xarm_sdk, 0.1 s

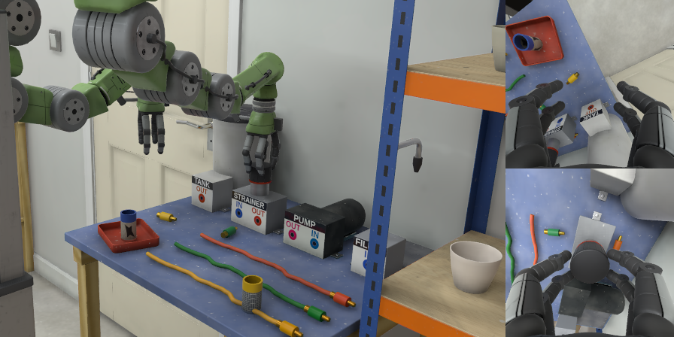R 665 -3 167, 0 0 -100, 96 28 0, 52, tips 18 -34 146, 18 34 147, -18 34 147, -18 -33 147. L 499 250 200, 0 0 -100, 50 86 0, 80, tips 19 48 147, 18 -48 147, -18 -48 146, -18 48 146. Base. Camera -540 -1066 667, 71 64 -30, 68 -73 4
right.set_servo_cartesian([664.8, -3.0, 166.7, -179.9, 0.1, 106.5])
right.set_gripper_position(353)
right.move_thumb(18.1, -34.4, 146.2)
right.move_index(18.4, 34.0, 146.5)
right.move_middle(-18.4, 33.6, 146.7)
right.move_ring(-18.4, -32.6, 146.6)
left.set_servo_cartesian([499.2, 249.8, 199.9, -179.9, 0.0, 149.7])
left.set_gripper_position(538)
left.move_thumb(18.9, 47.8, 147.0)
left.move_index(18.4, -48.0, 146.8)
left.move_middle(-18.4, -48.1, 146.5)
left.move_ring(-18.4, 47.8, 146.4)
base.move(0.0, 0.0, 0.0)

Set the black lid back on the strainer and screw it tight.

right.set_servo_cartesian([661.7, -4.0, 189.7, -179.8, 0.1, 110.0])
right.set_gripper_position(577)
right.move_thumb(18.1, -52.4, 146.2)
right.move_index(18.4, 52.0, 146.5)
right.move_middle(-18.4, 50.6, 146.7)
right.move_ring(-18.4, -51.6, 146.6)
left.set_servo_cartesian([499.4, 249.7, 199.9, -180.0, 0.0, 149.7])
left.set_gripper_position(541)
left.move_thumb(18.9, 48.1, 147.0)
left.move_index(18.4, -48.3, 146.8)
left.move_middle(-18.4, -48.4, 147.2)
left.move_ring(-18.4, 48.6, 147.1)
